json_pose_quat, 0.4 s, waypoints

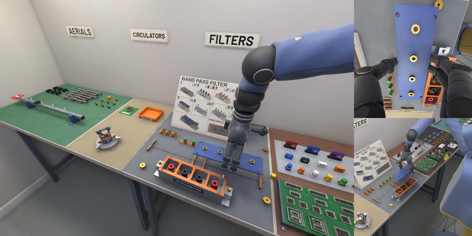R 602 -40 110, 0 1 -100, -100 9 0, 73, tips 0 -48 176, 15 48 178, -15 48 178. Camera 139 23 576, 78 27 -57, 32 -95 0
{"arm": {"position": [0.602, -0.040, 0.110], "rotation": [0.002, -0.674, 0.739, 0.004], "gripper": 0.073, "thumb": [0.000, -0.048, 0.176], "index": [0.015, 0.048, 0.178], "middle": [-0.015, 0.048, 0.178]}}

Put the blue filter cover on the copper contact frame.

{"arm": {"position": [0.555, 0.067, 0.105], "rotation": [0.003, -0.664, 0.748, 0.008], "gripper": 0.058, "thumb": [0.000, -0.005, 0.163], "index": [0.015, 0.013, 0.170], "middle": [-0.015, 0.013, 0.170]}}
